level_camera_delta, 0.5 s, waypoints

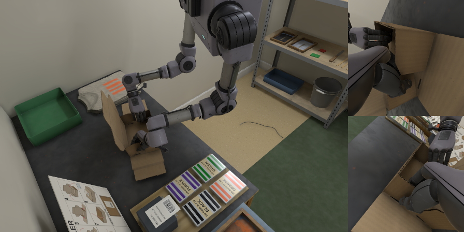R -232 951 949, 1 100 -3, 36 -3 -93, 0, tips 15 40 124, 21 51 125, 5 52 125, -11 52 122, -28 48 109. L -233 943 728, -65 75 -12, 4 -13 -99, 0, tips 16 -44 122, 21 -57 126, 5 -52 125, -11 -47 120, -28 -47 109. Base. Camera 978, -4 70 71, 100 6 0

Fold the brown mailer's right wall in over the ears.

R503505498499500501500t506535481i499483492m500491495r501491495l500501500 L504514500505491518500t504471484i498524489m500509496r500501499l499499500 B500500500
